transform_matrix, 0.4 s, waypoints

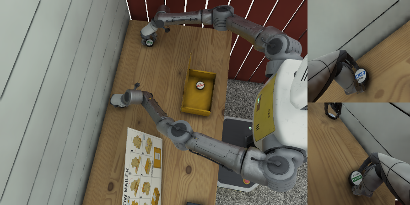R 717 -497 16, 0 0 -100, 87 50 0, 29, tips 13 19 134, 16 80 136, 7 48 68, -11 46 60. L 801 -64 17, 0 0 -100, -100 3 0, 29, tips 13 -19 134, 17 -80 135, 7 -48 68, -11 -46 60. Base. Camera 428 355 1388, 13 -31 -94, -98 -18 -7
right matrix: -0.496 0.868 -0.003 0.717 0.868 0.496 -0.002 -0.497 0.000 -0.003 -1.000 0.016; gripper: 0.029; thumb: 0.013 0.019 0.134; index: 0.016 0.080 0.136; middle: 0.007 0.048 0.068; ring: -0.011 0.046 0.060
left matrix: -0.027 -1.000 0.001 0.801 -1.000 0.027 0.003 -0.064 -0.003 -0.001 -1.000 0.017; gripper: 0.029; thumb: 0.013 -0.019 0.134; index: 0.017 -0.080 0.135; middle: 0.007 -0.048 0.068; ring: -0.011 -0.046 0.060
base: 0.000 0.000 0.000

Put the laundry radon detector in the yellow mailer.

right matrix: -0.421 0.907 0.028 0.697 0.907 0.421 0.004 -0.492 -0.008 0.027 -1.000 0.088; gripper: 0.014; thumb: 0.014 0.033 0.132; index: 0.018 0.066 0.133
left matrix: -0.042 -0.999 0.008 0.790 -0.999 0.042 -0.003 -0.062 0.003 -0.008 -1.000 0.099; gripper: 0.014; thumb: 0.014 -0.034 0.132; index: 0.018 -0.066 0.133
